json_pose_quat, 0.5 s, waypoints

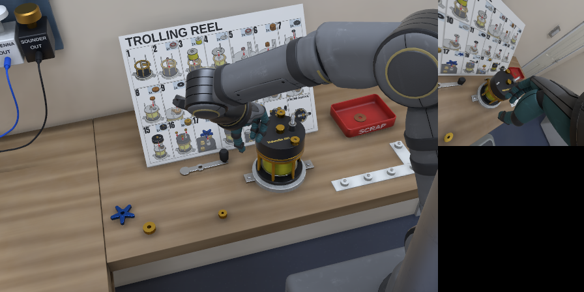R 420 178 1008, 0 0 -100, 55 -83 0, 27, tips 12 20 104, 20 59 106, 5 59 105. Base. Camera -220 350 1658, 70 -13 -70, -23 -97 -6
{"arm": {"position": [0.420, 0.178, 1.008], "rotation": [0.001, -0.957, -0.290, 0.001], "gripper": 0.027, "thumb": [0.012, 0.020, 0.104], "index": [0.020, 0.059, 0.106], "middle": [0.005, 0.059, 0.105]}, "base": [0.000, 0.000, 0.000]}

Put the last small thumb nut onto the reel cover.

{"arm": {"position": [0.412, 0.210, 0.952], "rotation": [-0.001, -0.760, -0.650, -0.001], "gripper": 0.026, "thumb": [0.013, 0.019, 0.104]}}
